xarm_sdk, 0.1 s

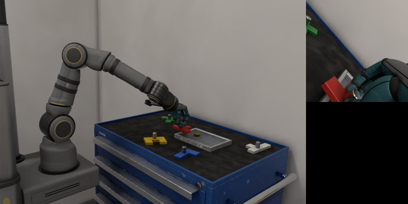R 488 -214 63, 26 1 -97, 96 4 26, 8, tips 12 29 104, 20 49 105, 5 50 105. Base. Camera -371 -1009 437, 64 73 -24, 75 -66 3
arm.set_servo_cartesian([488.2, -213.5, 63.4, 164.8, 0.3, 92.2])
arm.set_gripper_position(88)
arm.move_thumb(12.4, 28.8, 104.2)
arm.move_index(20.1, 49.3, 105.0)
arm.move_middle(4.8, 50.3, 104.9)
base.move(0.0, 0.0, 0.0)

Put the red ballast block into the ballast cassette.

arm.set_servo_cartesian([492.3, -238.8, 57.1, 164.8, 0.2, 102.7])
arm.set_gripper_position(0)
arm.move_thumb(14.6, 44.9, 98.2)
arm.move_index(18.1, 41.4, 102.2)
arm.move_middle(4.5, 42.0, 101.0)
base.move(0.1, 0.0, 0.0)
